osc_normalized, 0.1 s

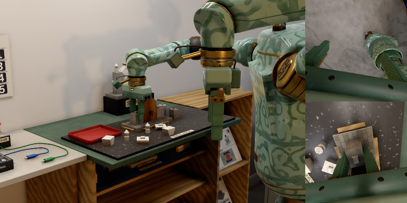R 559 -252 51, 0 0 -100, 77 -63 0, 30. L 320 440 229, 0 0 -100, 0 -100 0, 110. Base. Camera 378 1256 468, 8 -97 -23, -100 -8 0

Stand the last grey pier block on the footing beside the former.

[0.000, 0.000, 0.000, 0.000, 0.000, 0.000, 0.06, 0.000, 0.000, 0.000, 0.000, 0.000, 0.000, -1.00, 0.000, 0.000, 0.000]
